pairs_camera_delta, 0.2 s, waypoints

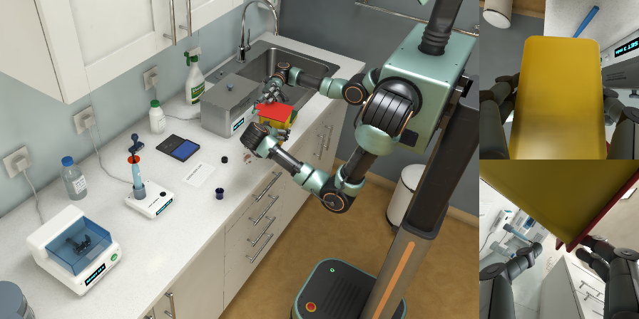R 83 -211 1585, -40 61 -69, 62 -38 -69, 45, tips 0 -31 146, 12 31 147, -12 30 147. L 121 -109 1581, 32 -15 93, -92 -29 27, 87, tips 0 54 146, 12 -50 147, -12 -51 147. Camera 1142, 4 -74 -67

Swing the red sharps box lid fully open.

R: position x=+7 y=+17 z=-20 rotation rx=-0.1 ry=+0.0 rz=+0.0 thumb thumb_x=+0 thumb_y=+0 thumb_z=+0 index index_x=+0 index_y=+0 index_z=+0 middle middle_x=+0 middle_y=+0 middle_z=+0 | L: position x=+1 y=+0 z=-1 rotation rx=+0.1 ry=+0.0 rz=+0.0 grip=-15 thumb thumb_x=+0 thumb_y=-27 thumb_z=-2 index index_x=+0 index_y=+25 index_z=-2 middle middle_x=+0 middle_y=+26 middle_z=-2
